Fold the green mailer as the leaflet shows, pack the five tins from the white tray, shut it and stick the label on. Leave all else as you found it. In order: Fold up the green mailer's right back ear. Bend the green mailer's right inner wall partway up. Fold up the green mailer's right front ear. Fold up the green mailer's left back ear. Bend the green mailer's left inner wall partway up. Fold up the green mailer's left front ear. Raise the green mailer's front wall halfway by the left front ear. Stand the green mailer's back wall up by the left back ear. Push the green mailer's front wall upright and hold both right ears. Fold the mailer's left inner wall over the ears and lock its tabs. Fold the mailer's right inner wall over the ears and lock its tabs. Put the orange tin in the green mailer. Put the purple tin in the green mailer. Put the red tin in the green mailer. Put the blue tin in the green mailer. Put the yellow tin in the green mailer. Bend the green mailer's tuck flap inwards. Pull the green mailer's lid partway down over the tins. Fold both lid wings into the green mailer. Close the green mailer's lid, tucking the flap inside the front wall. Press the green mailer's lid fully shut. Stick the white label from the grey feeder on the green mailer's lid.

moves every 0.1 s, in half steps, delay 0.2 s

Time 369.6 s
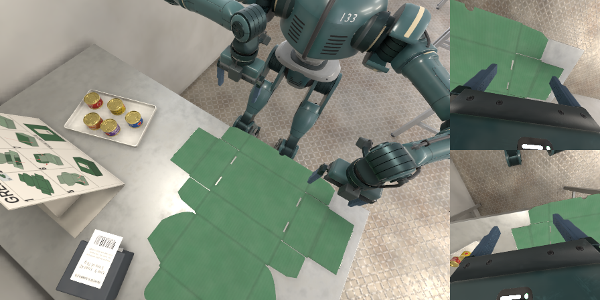C564 R516628362501600500585500447110e469584420 L581641288500600500585500447110e651597314

hold
R500496500 L500496500
R500486500e500486500 L500486500e500486500
R500472500e500472500 L500472500e500472500
R500462500e500462500 L500462500e500462500
R500454500e500458500 L500452500e500458500
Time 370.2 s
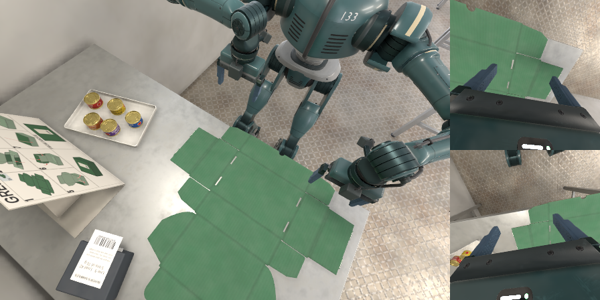C564 R516625362501600500585500447110e469583420 L580639288500600500585500447110e651595314

R500448500e500454500 L500448500e500454500
R500452500e500454500 L500452500e500454500
R500454500e500454500 L500454500e500454500
R500456500e500456500 L500456500e500456500
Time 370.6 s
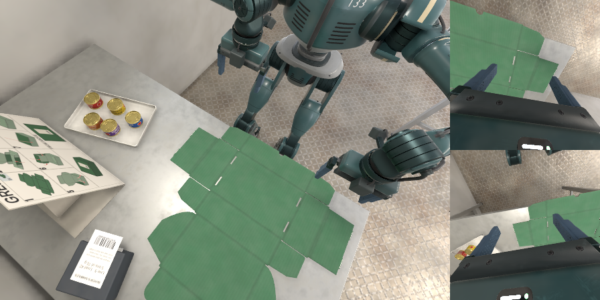C564 R516614362500600500585500447110e470571420 L581627288500600500585500447110e650584314

R500458500e500458500 L500460500e500458500
R500462500e500460500 L500462500e500460500
R500458500e500458500 L500458500e500458500
R500458500e500458500 L500456500e500458500
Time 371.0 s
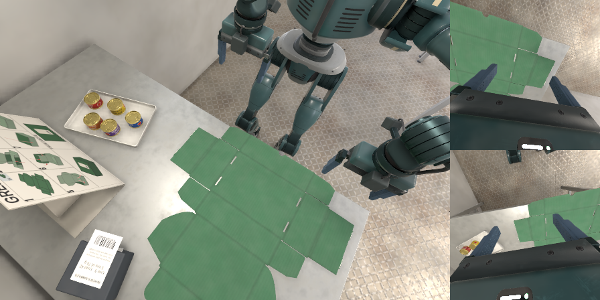C564 R516605362500600500585500447110e470564420 L581619288500600500585500447110e650577314

R500460500e500458500 L500458500e500458500
R500460500e500458500 L500460500e500458500
R500462500e500460500 L500462500e500460500
R500468500e500464500 L500470500e500464500
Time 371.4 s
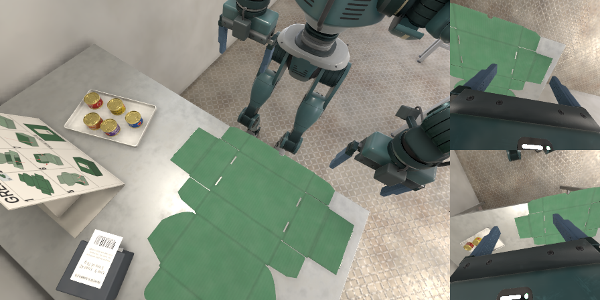C564 R516596362500600500585500447110e470555420 L581609288500600500585500447110e650567314

R500482500e498476502 L500482500e502474500
hold
R500500500
hold
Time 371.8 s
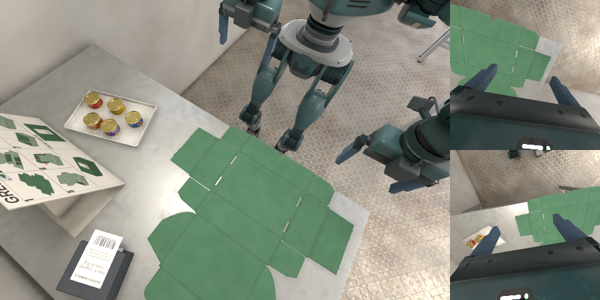C564 R516591362501600500585500447110e469547420 L581604288500600500585500447110e651560314

hold
hold
B502499500
B511497502
B525494505
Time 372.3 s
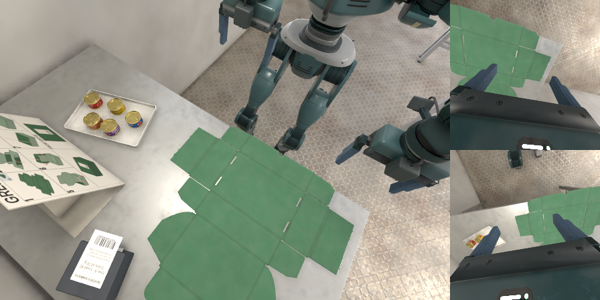C564 R516591362500600500585500447110e469547420 L580604288500600500585500447110e650560314

B540491509
B550489511
B555488511
B556488511
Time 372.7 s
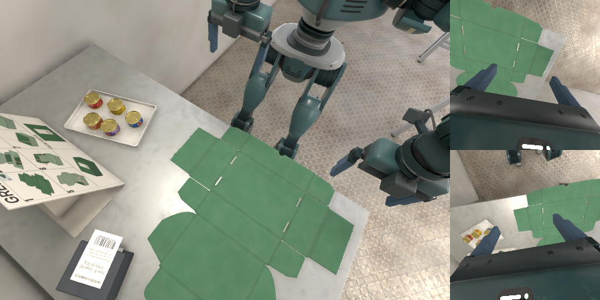C564 R508591351500600500586500448110e462547411 L574604279500600500586500448110e645560308

B553488511
B545490509
B534492507
B520495504
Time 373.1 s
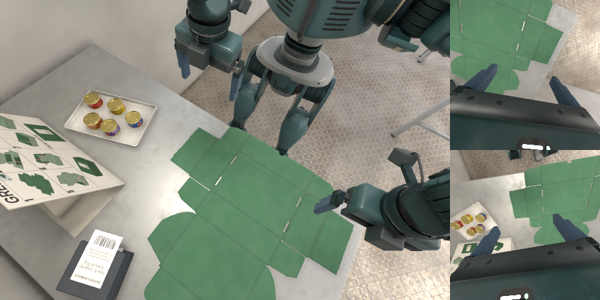C564 R493591330501600500587500451110e446547389 L562604260500600501587500451110e632560292

hold
hold
hold
hold
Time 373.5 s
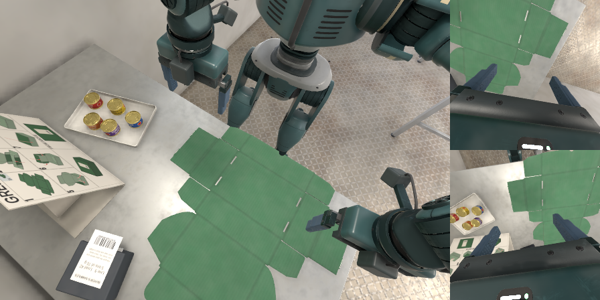C564 R489591325501600500588500452110e439547380 L559604255500600501588500452110e627560285

hold
hold
hold
R495518495 L498514508
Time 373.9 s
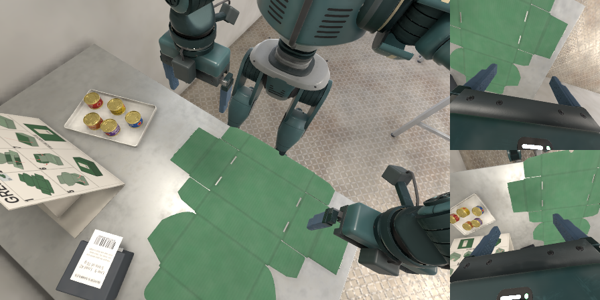C564 R490591325500600500588500452110e440547380 L559604255500600500588500452110e627560286

R490540488500502500490 L495532515500502500495
R484562482 L492552525
R481578477500504500480 L489566532500504500486
R477588472 L487576538500504500500
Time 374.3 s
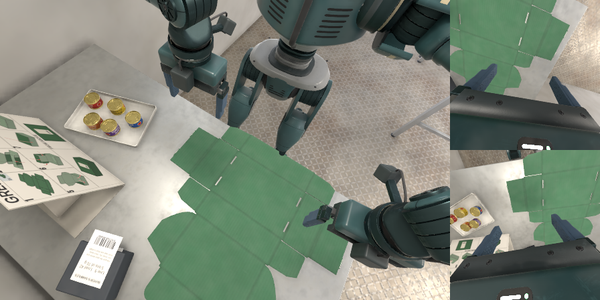C564 R488597323500600500587500451100e439549380 L558609257500600500587500451106e627561286

R478588470498504500477 L487578538500504500491
R477590472498504500500 L489578539500504500500
R476592472500504500477 L489578541500504500492e496526501
R476590472500504500500e506536491 L487578540500506500500
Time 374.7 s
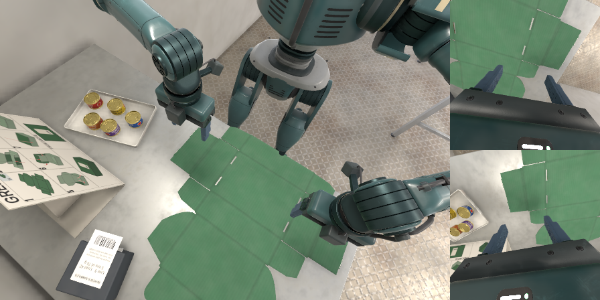C564 R483616317500600500586500449071e439559378 L555625265500600500586500449087e628568286

R476590472500504500476e508536490 L487580540500506500491
R477588472498504500500e511536488 L487578540500504502500
R477592472498504500476 L489580541500504502491
R476590470498504502500 L487576538500504500500
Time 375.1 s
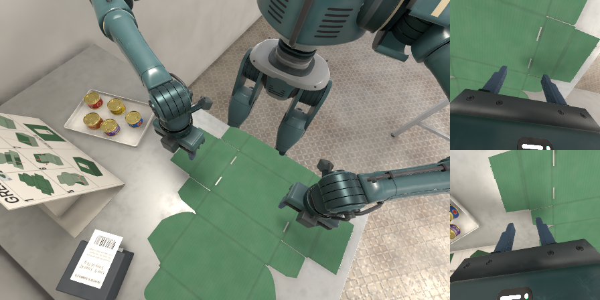C564 R477636311500600501584500446039e440567376 L553643274500600500584500446071e626574286

R477588472500504502480 L490572535500504500493
R482576478 L493562523
R487562485498502500489 L497552514
R492550492 L499544506
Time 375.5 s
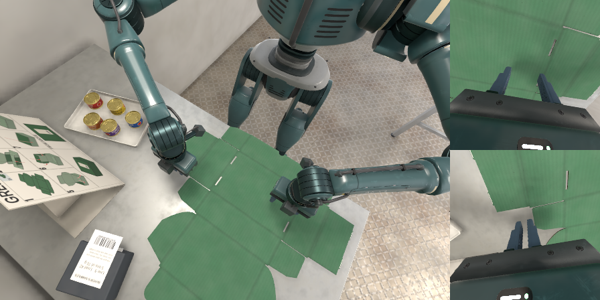C564 R472658305500600501583501444004e446579371 L550660283500600500582500443056e623584288

R497546497 L500542500
R500540498 L500536500
R500534498 L500534500
R498522498 L500536500
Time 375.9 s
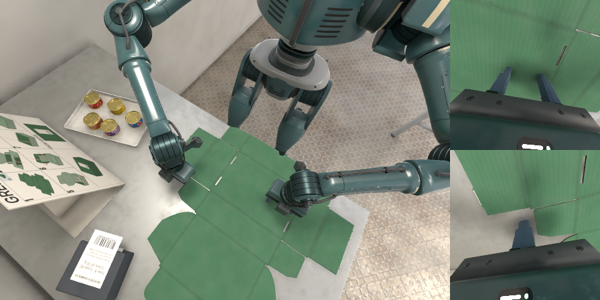C564 R471667304500600500582500443000e448583370 L550667284500600500582500443055e621587289

hold
hold
R507510497 L500532500
R517504498 L500528500
R528502492
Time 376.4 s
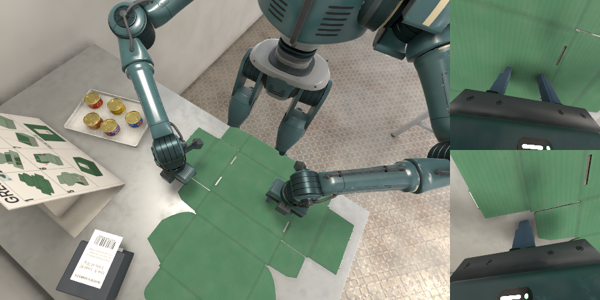C564 R471668305500600500582500443000e449584370 L550667284500600500582500443055e621587289

R532498487
R521486488
R512472490
R517462489
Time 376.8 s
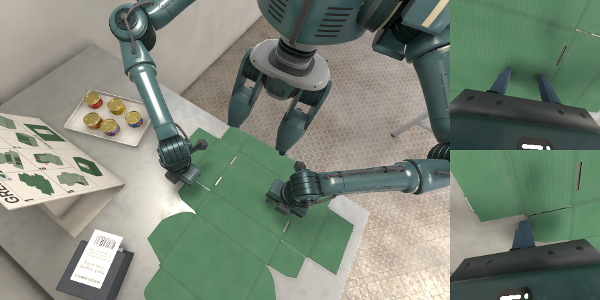C564 R475668304499600500582501443000e450584368 L550667284500600500582500443055e621588289

R520458486
R524458483
R529460480
R534462477
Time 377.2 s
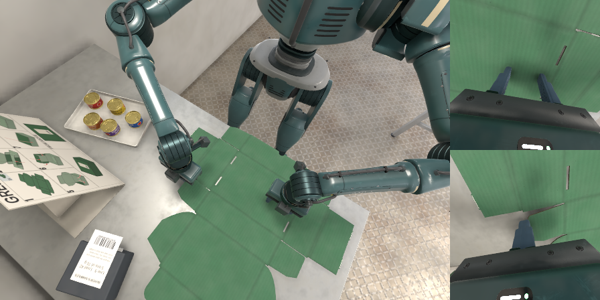C564 R476660303498600500582501443000e449580367 L550667284500600500582500443055e621587289

R541466472
R548476468
R556490461
R562510452
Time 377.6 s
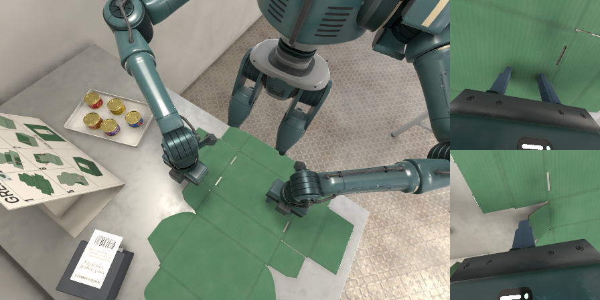C564 R481652299499600500582501443000e451577364 L550667284500600500582500443055e621587289

R571532448
R566554451
R555564457
R533562472
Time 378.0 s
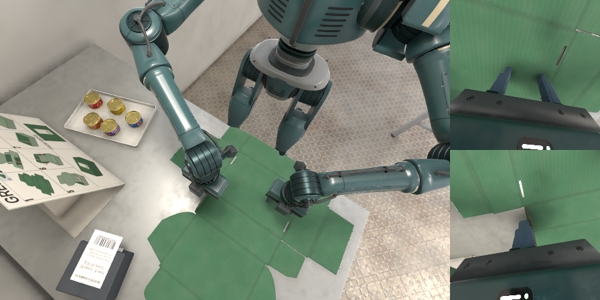C564 R495654290500600500582500443000e462580355 L550667284500600500582500443055e621587289

R516548485
R503508497
R502474509
R511460533
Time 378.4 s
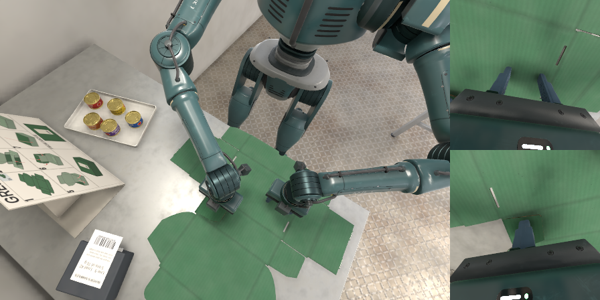C564 R504666284500600500582500443000e475586349 L550667284500600500582500443055e621587289

R520462558
R508480576
R487496585
R462506586
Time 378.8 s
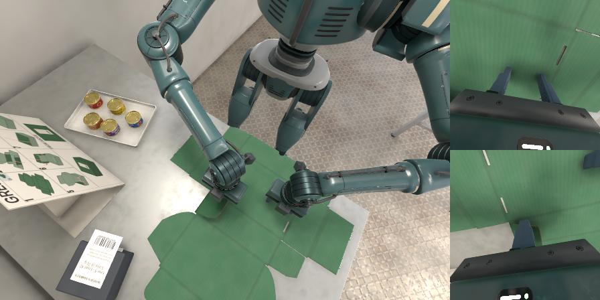C564 R506658291500600499582500443000e467582352 L550667284500600500582500443055e621587289

R445508580
R434508575
R429508570
R425506567
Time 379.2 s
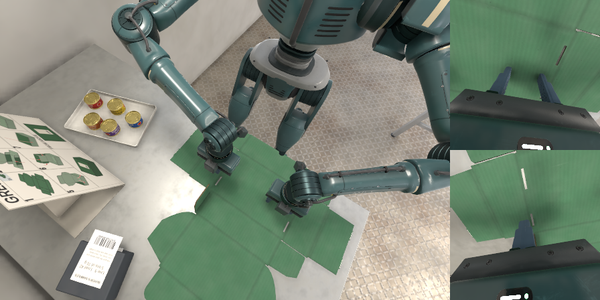C564 R498658312500600499582499443000e448580368 L550667284500600500582500443055e621587289

R426506565
R427506568
R429506568
R438508558
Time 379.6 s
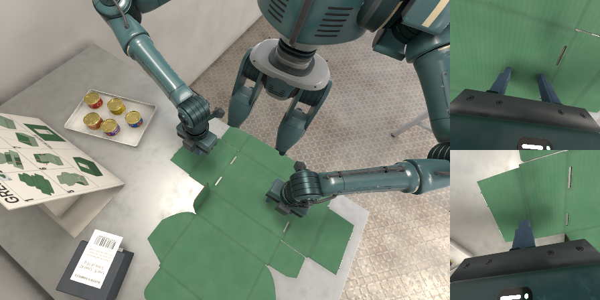C564 R484658326500600499582499443000e440579381 L550667284500600500582500443055e621587289

R447514545
R465528527
R485538511e501508504
R494542501e504510493
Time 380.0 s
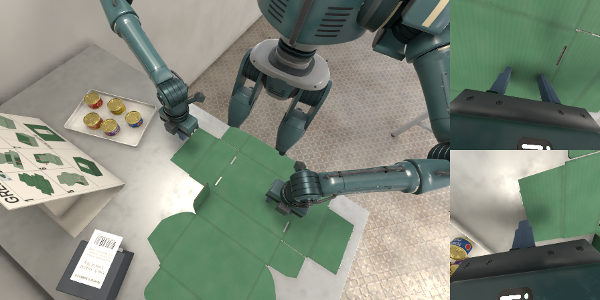C564 R470660339500600499582500443000e433576398 L550667284500600500582500443055e621587289

R498538498
R498524498
hold
hold
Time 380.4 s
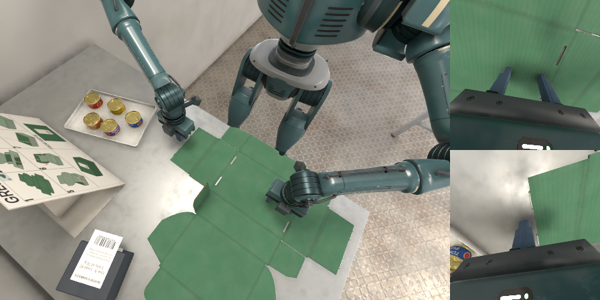C564 R468668341500600500582500443000e434579398 L550667284500600500582500443055e621587289

R504504493
R511502488
R516502483
R516502485
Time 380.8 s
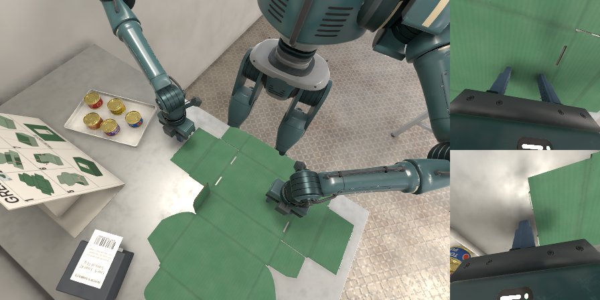C564 R469668341499600500582500443000e434579398 L550667284500600500582500443055e621587289

R516500485
R515498487
R515486487
R515472487
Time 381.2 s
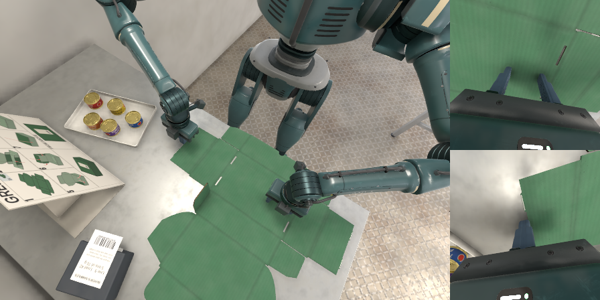C564 R471668339498600501582502443000e435580395 L550667284500600500582500443055e621587289

R518462485
R520460484
R522460482
R525460479
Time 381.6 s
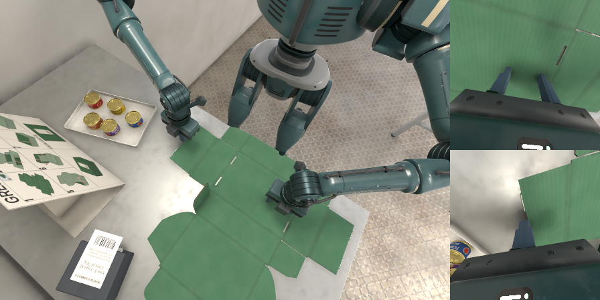C564 R472661338498600501582502443000e434577394 L550667284500600500582500443055e621587289

R532462476
R537464473
R544472469
R547482465
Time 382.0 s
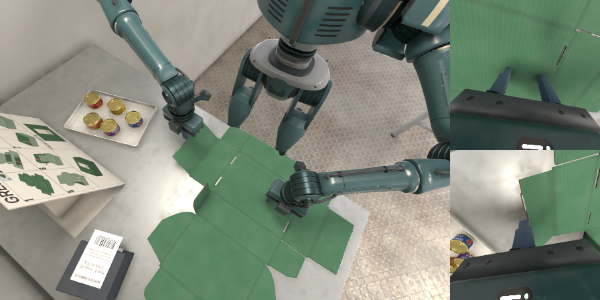C564 R478652335499600500582501443000e435574391 L550667284500600500582500443055e621587289

R547496465
R537504473
R515504499
R491502529
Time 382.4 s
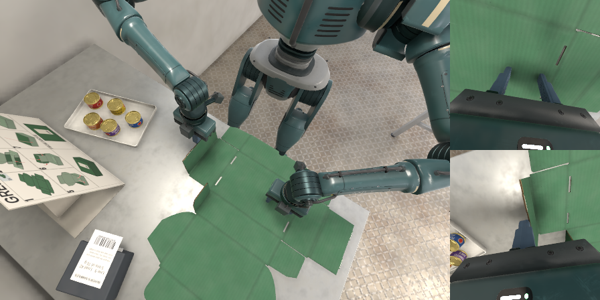C564 R487649329499600500582500443000e438574382 L550667284500600500582500443055e621587289

R481500557
R487498575e476488560
R522500577e487496538
R556504570e498508510
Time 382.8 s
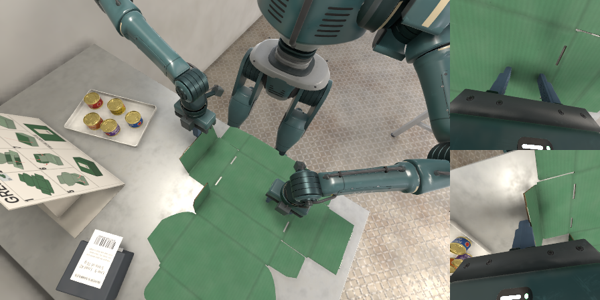C564 R484649338500600499582500443000e435574389 L550667284500600500582500443055e621587289

R572518555
R567532531
R548550507
R528558486
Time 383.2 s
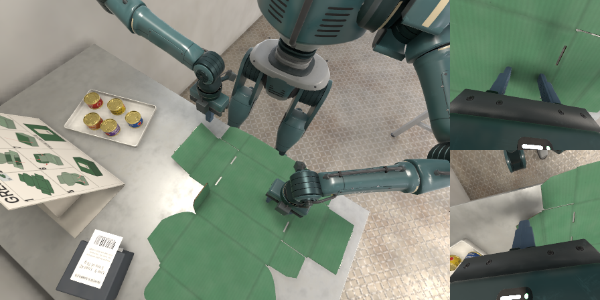C564 R498652352500600499582500443000e436578390 L550667284500600500582500443055e621588289

R514556483
R507548489
R499542494
R498538498
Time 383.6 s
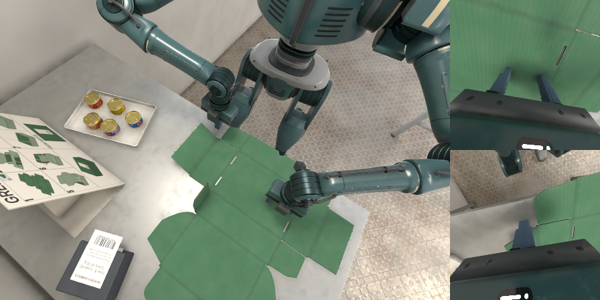C564 R502663351499600500582500443000e439584385 L550667284500600500582500443055e621587289

R498524498
hold
hold
R510504492
R519502488
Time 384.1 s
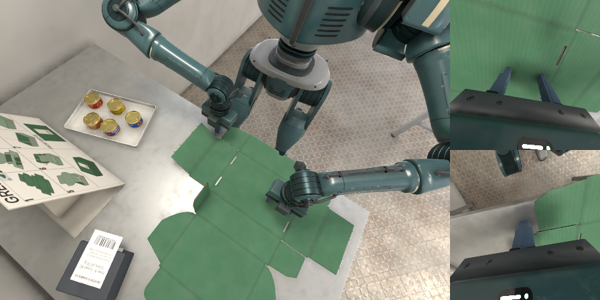C564 R502668351500600500582500443000e441587385 L550667284500600500582500443055e621587289

R526502483500500498500
R522498482
R515486487
R510472490
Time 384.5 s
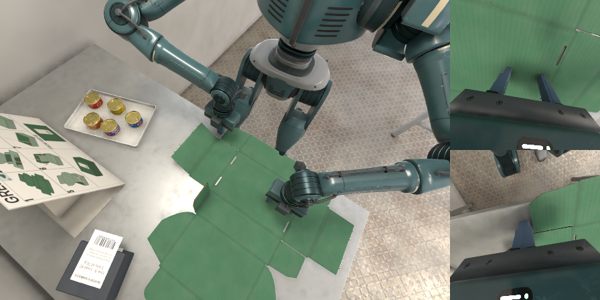C564 R506668349500600500582500443000e443588382 L550667284500600500582500443055e621588289

R513462489 L500528500
R513460487
R518460484
R523460481
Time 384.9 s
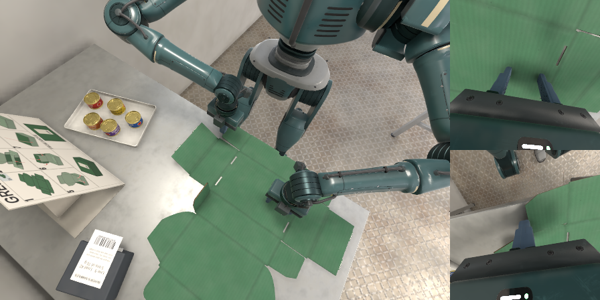C564 R507662348499600501582502443000e443586379 L550667283500600500582500443055e621587289

R530460476
R535464471
R545476465
R552490458
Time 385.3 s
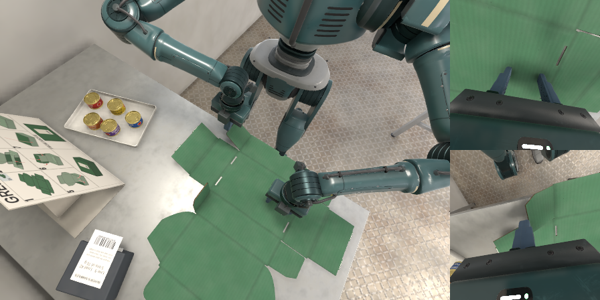C564 R512653345499600501582501443000e446583373 L550667283500600500582500443055e621587289

R561510454
R569530450
R566552451
R554564459
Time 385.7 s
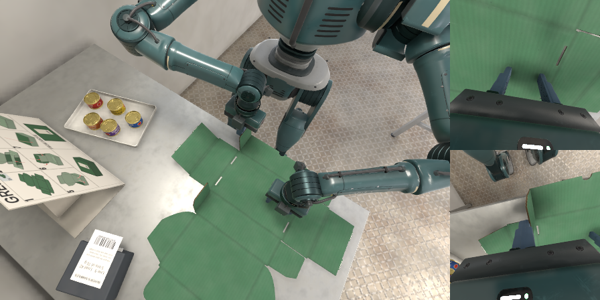C564 R522652338500600500582500443000e453585365 L550667283500600500582500443055e621588289

R535560473
R516544485
R500508492
R490474490
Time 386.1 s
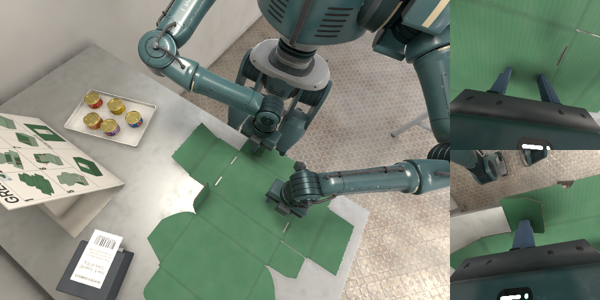C564 R534664330500600500582501443000e466592357 L550667283500600500582500443055e621587289

R476460468
R462462442500500500531 L502524500
R454482422 L503508503
R454502414500500500540 L506488499
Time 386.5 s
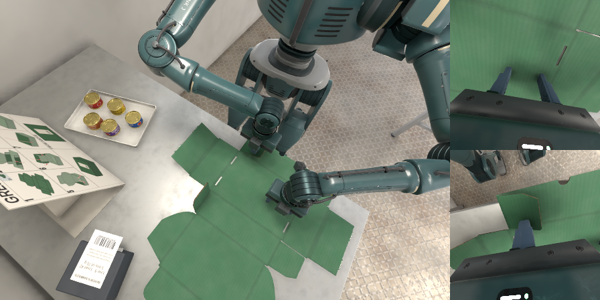C564 R532660326500600500582500443000e465590357 L550667283500600500582500443055e621588289

R462516424500500500539 L515466479
R471524444500500500536 L525452452500500500483
R484538470 L534466432500500500500e523472497
R494550488 L540484415500500500470e519476498
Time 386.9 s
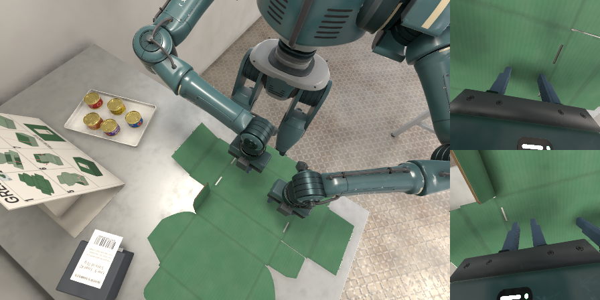C564 R522660308500600500582500443033e466587354 L552662280500600500582500443055e625584289

R500546498 L541492409
R500536500 L541494407500500500474
R500526500 L537498408
L533504407500500500485
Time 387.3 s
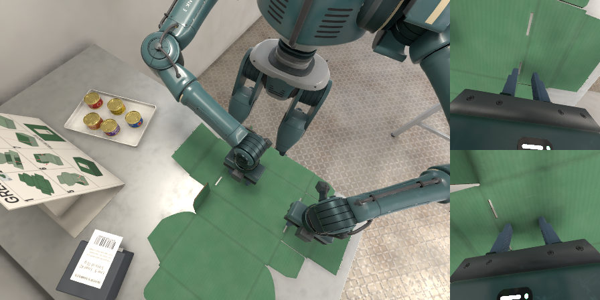C564 R521668306500600500582500443055e468590354 L561658262500600500582500443019e628580288

L525510417
L520518431
L510530455
L503540478
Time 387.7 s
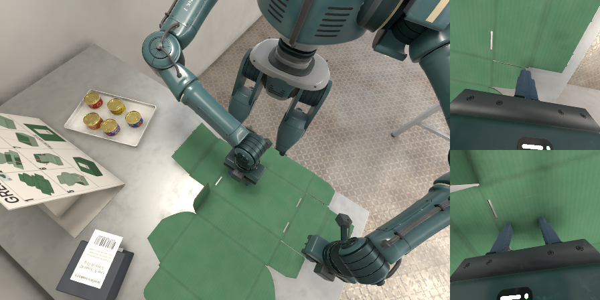C564 R521668306500600500582500443055e469590354 L567659243500600500582501443000e623582287

L500542492498500500500
L501538496
L500524498
hold
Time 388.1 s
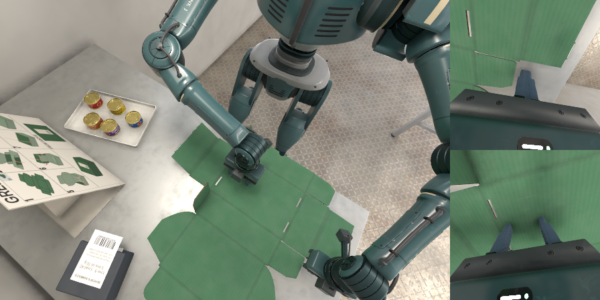C564 R521668306500600500582501443055e469590354 L568667239500600500582500443000e619586288

hold
L490504506
L483502513
L478502516e495494497
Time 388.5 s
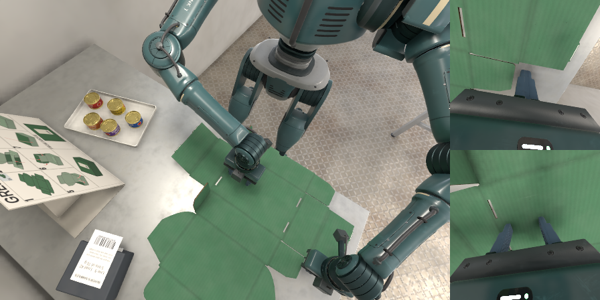C564 R521668306500600500582500443055e469590354 L568668239500600499582500443000e619586288

L481498512
L484486509
R500526500 L482474508
L481466510
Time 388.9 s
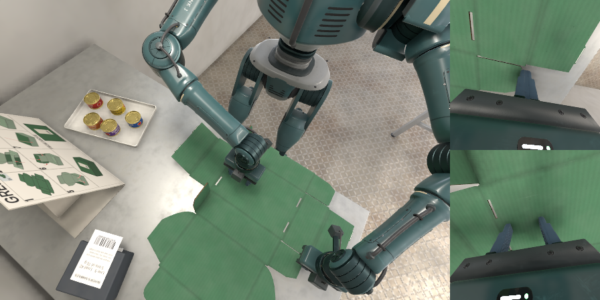C564 R521668305500600500582501443055e468590354 L566668241501600499582499443000e619585288

L479464514503502503500
L474462517
L469464520
L464466523
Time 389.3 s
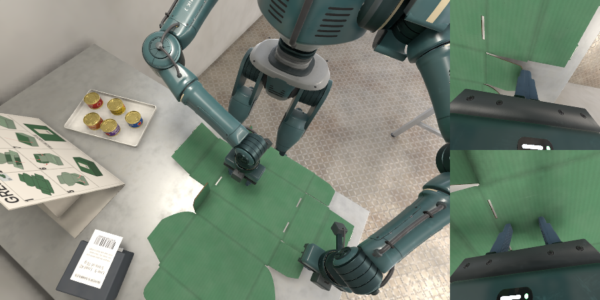C564 R521668305500600500582501443055e468590354 L565660242501600498582498443000e620582287

L457470527
L450480532
L442494538e473496494
L433516544e462504496
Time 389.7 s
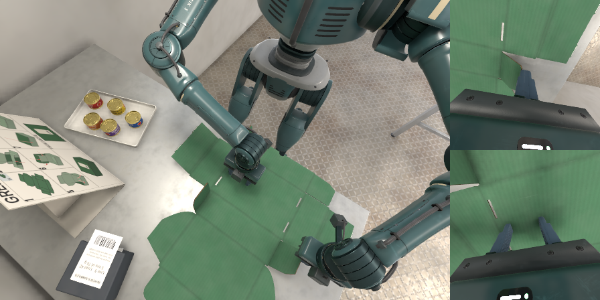C564 R521668305500600500582500443055e469590354 L558650247501600499582499443000e619578286

L426532545
L431554542
L445566535
L464564523
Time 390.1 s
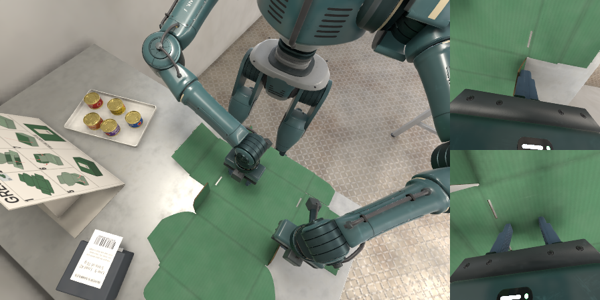C564 R521668305500600500582500443055e468590354 L545653256500600500582500443000e612580285

L483546511
L498510502
L510474502
L528460523
